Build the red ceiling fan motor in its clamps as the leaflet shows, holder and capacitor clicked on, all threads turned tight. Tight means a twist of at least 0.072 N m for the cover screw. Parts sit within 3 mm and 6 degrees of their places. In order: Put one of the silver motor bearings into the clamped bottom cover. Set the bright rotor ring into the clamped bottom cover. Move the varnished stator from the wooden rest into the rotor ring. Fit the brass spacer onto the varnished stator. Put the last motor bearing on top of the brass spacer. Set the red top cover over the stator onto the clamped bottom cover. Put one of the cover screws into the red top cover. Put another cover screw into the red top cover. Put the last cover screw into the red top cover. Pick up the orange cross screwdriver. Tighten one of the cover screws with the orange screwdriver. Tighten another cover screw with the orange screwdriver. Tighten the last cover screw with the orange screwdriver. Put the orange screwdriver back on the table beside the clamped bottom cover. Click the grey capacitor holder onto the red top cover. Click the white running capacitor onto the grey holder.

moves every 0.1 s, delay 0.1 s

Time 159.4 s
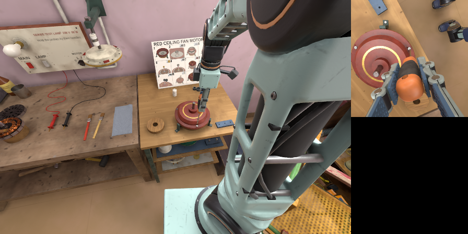C552 R527609355500600500507500400031e523500276

R500500501500442500500
R499500501500441500500
R499500501500440501500
R499503500500454501500
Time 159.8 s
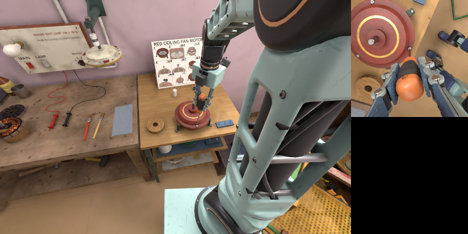C552 R527609356500600500581500442031e524500276

R500507500500478500500e495501504
R500508500500507500500
R500504500500536500500
R501503499500554500500
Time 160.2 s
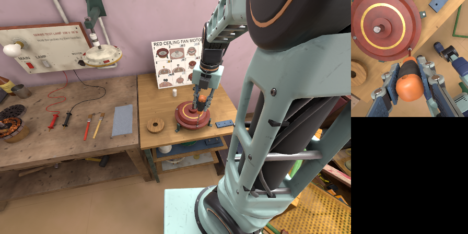C552 R527611356500600500590500456031e523500278

R501503499500560500500
R500503499500560499500
R500503499500561499500
R500503499500560500500e493501500
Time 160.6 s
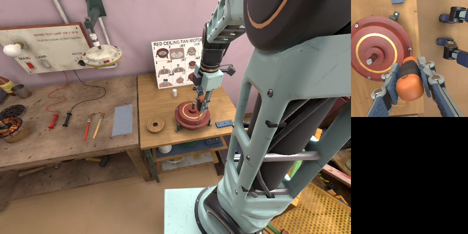C552 R527611356500600500524500403031e523500278

R500503499500560500500
R499503499500560500500
R499503499500560500500
R499503499500560500500
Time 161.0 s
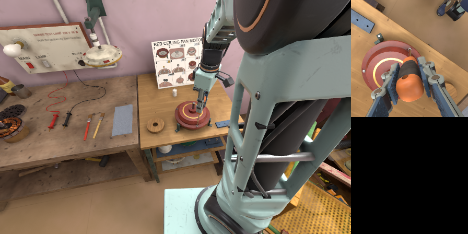C552 R527611355500600500440500420031e520500277

R498503499500560500500e490502500
R498503499500561500500
R498503499500560500500
R498503500500561500500
